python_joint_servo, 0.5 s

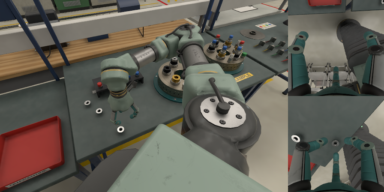R joints 82 63 -93 137 -133 104 67, 336 -272 82, 0 -1 -100, -91 42 0, 50, tips 0 -33 146, 29 16 146, -29 17 146. L joints 117 34 -78 117 -103 128 -47, 356 127 364, 0 0 -100, 0 -100 0, 142, tips 0 82 147, 71 -41 147, -71 -41 147. Torso joints 417. Base. Head -53 49. Camera 73 -64 583, 39 -53 -75, -80 -60 0
right.servo_j([1.425, 1.100, -1.620, 2.396, -2.324, 1.819, 1.169])
right.gripper.move(0.050)
right.move_thumb(0.000, -0.033, 0.146)
right.move_index(0.029, 0.016, 0.146)
right.move_middle(-0.029, 0.017, 0.146)
left.servo_j([2.050, 0.590, -1.370, 2.039, -1.789, 2.231, -0.812])
left.gripper.move(0.142)
left.move_thumb(0.000, 0.082, 0.147)
left.move_index(0.071, -0.041, 0.147)
left.move_middle(-0.071, -0.041, 0.147)
torso.move(0.417)
base.move(0.000, 0.000, 0.000)
head.move(-0.925, 0.849)

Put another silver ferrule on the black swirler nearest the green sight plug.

right.servo_j([1.319, 0.991, -1.650, 2.380, -2.435, 1.778, 1.296])
right.move_middle(-0.029, 0.017, 0.147)
left.servo_j([2.050, 0.590, -1.368, 2.041, -1.788, 2.231, -0.810])
